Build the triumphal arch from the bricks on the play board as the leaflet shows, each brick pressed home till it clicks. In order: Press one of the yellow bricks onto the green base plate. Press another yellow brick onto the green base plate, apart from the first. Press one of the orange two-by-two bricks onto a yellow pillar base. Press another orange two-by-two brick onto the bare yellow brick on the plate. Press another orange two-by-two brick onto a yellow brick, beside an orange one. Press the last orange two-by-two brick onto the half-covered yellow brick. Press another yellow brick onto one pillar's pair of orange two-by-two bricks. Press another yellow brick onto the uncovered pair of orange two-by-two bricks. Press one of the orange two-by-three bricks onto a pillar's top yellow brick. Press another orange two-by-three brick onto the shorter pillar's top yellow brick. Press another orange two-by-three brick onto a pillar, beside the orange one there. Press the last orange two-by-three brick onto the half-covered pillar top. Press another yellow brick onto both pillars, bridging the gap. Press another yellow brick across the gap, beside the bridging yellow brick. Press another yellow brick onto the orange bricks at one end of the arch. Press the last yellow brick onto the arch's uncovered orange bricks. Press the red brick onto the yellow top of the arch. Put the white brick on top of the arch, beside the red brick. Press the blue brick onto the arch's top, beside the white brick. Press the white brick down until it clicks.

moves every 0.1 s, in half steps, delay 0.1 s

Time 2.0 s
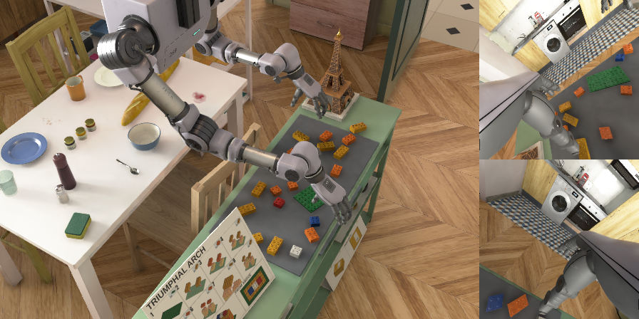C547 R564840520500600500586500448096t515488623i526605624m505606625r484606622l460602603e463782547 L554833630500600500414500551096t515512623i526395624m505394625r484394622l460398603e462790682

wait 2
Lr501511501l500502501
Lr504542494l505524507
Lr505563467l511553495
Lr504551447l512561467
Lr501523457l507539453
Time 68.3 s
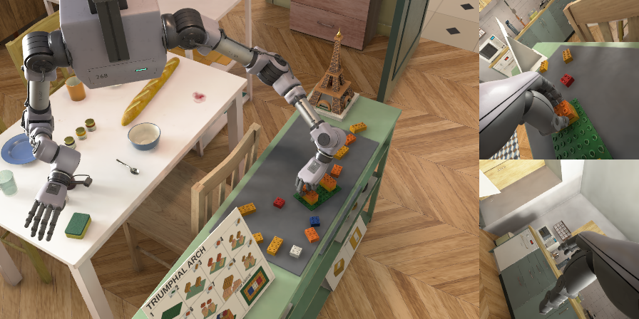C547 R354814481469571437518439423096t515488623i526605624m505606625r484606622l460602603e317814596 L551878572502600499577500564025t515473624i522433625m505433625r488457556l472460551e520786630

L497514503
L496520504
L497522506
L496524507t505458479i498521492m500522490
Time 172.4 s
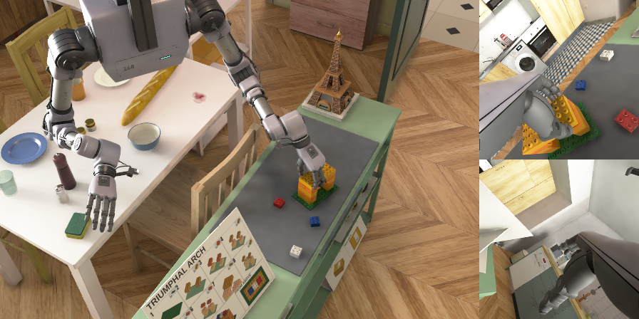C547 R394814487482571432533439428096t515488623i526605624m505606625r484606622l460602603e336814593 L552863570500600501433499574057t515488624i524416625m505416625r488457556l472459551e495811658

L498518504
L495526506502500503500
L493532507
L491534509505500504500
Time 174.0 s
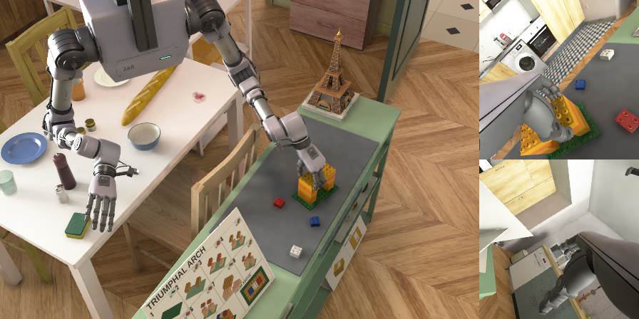C547 R394814487482571432533439428096t515488623i526605624m505606625r484606622l460602603e336814593 L552864570499600501433499574062t515492624i524415625m505415624r488457556l472459551e495812658

L500484500t500506500i501493500m500493501r500501503l500501502
L500476500t500510500i501491500m500490501r500501505l501502505
L500472500t500507500i501493500m500492501r500501505l501503506
L500470500499500498500t500502500i500497500m500496500r500501505l500502506
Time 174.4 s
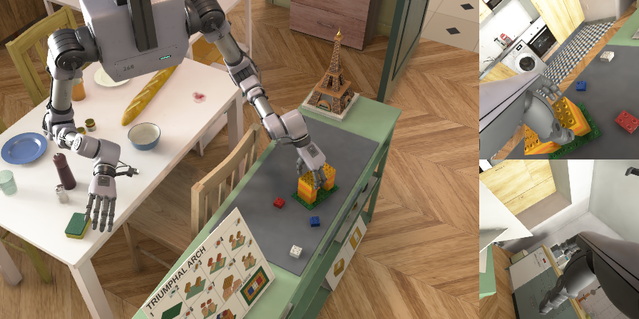C547 R394814487482571432533439428096t515488623i526605624m505606625r484606622l460602603e336814593 L552861570499600501433499574074t515497624i525409625m505408625r488458558l472461553e496811658

L500474500i500501500m500500499r500501505
L500484500m500502500r500501504
Lt500499500i500502500m500502500r500501503l500500501
Lm500502500
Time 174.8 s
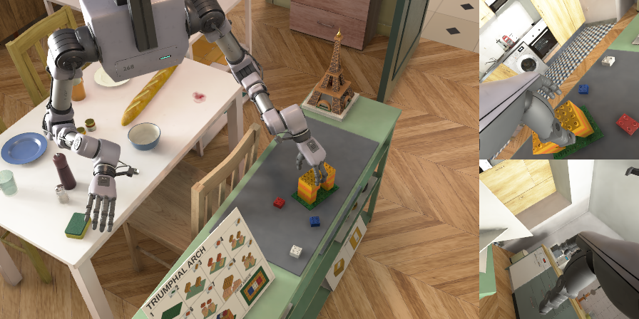C547 R394814487482571432533439428096t515488623i526605624m505606625r484606622l460602603e336814593 L552856570500600500433500574079t515500624i525407625m505405625r489459565l473463559e498810660

hold
Lm500501500 B501499501
B506493507
B516483518
B527473530
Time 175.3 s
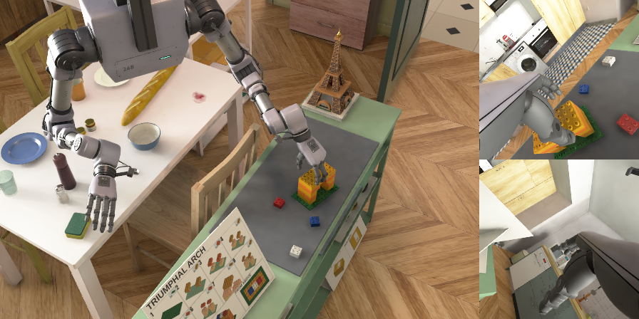C547 R394814487482571432533439428096t515488623i526605624m505606625r484606622l460602603e335814591 L552855570500600501432500574076t515499624i525407625m505408625r489460566l473463559e497810659

B536464540
B540460545
B540461544
B535466539
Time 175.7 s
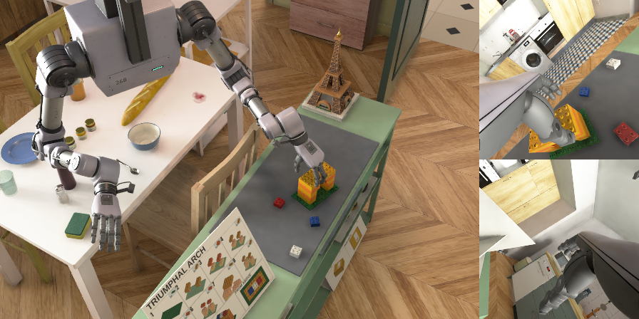C547 R402814467489571430541439432096t515488623i526605624m505606625r484606622l460602603e333814565 L550855566500600500425500566076t515499624i525407625m505408625r489460566l473463559e486810650

L502500504500500500500 B527473530
B515484518
hold
hold
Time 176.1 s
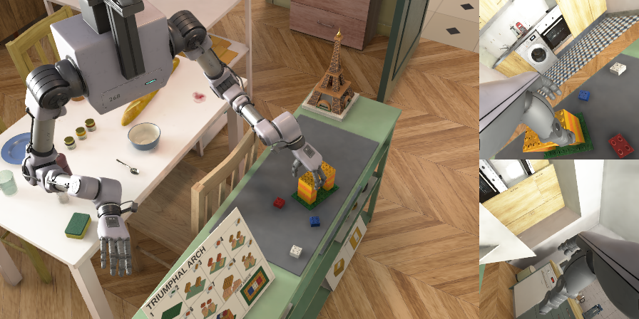C547 R411813450496571430547439436096t515488623i526605624m505606625r484606622l460602603e332814542 L549856563500600500419500559076t515499624i525407625m505408625r489460566l473463559e477810641

hold
hold
hold
hold
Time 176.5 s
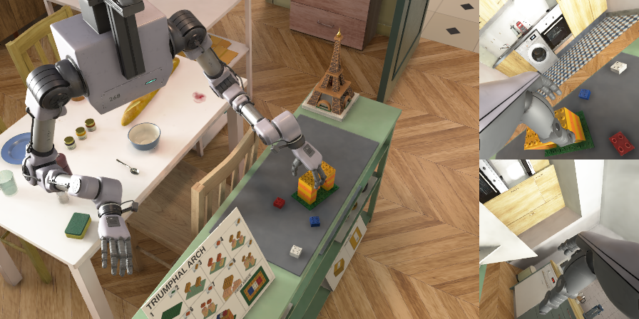C547 R411814451496571430547439436096t515488623i526605624m505606625r484606622l460602603e332814543 L549856564500600500419500559076t515499624i525407625m505408625r489460566l473463559e478810642

L487508499t500497500i500502500m500502500
L469520498500498500500t500494500i499506500m500505500
L445540498500496500500t500491500i499509500m500508500
L428558499500494500500t500489500i499510500m500510500
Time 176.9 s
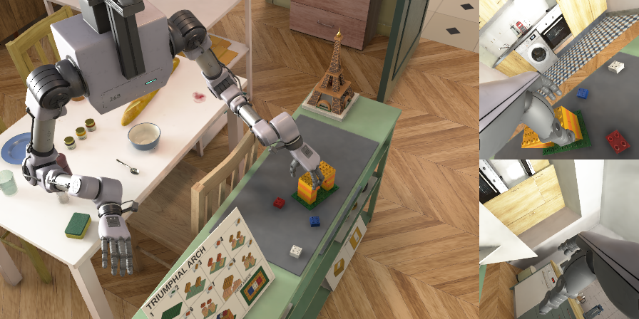C547 R411814451496571430547439436096t515488623i526605624m505606625r484606622l460602603e332814543 L546857564500600500419500559072t515496624i524410625m505410625r489460566l473463559e474811641

L423570499500494500500t500495500i499505500m500505500
L429574498500494500500t500495500i500505500m500505500
L446570497i500502500m500502500
L462562499500496500500t501484498i499509499m500508498r500500498l500500499
